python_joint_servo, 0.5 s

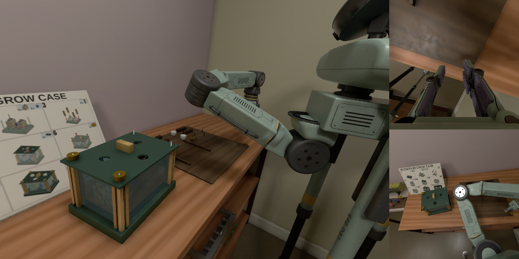R joints -8 111 71 123 62 94 -125, 409 -311 115, 0 1 -100, 8 -100 -1, 37. Torso joints 614. Base. Camera 401 586 395, 27 -90 -34, -94 -32 11
arm.servo_j([-0.138, 1.936, 1.236, 2.151, 1.078, 1.641, -2.173])
arm.gripper.move(0.037)
torso.move(0.614)
base.move(0.000, 0.000, 0.000)

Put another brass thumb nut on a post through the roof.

arm.servo_j([0.038, 1.919, 1.406, 2.082, 1.187, 1.540, -2.245])
torso.move(0.615)
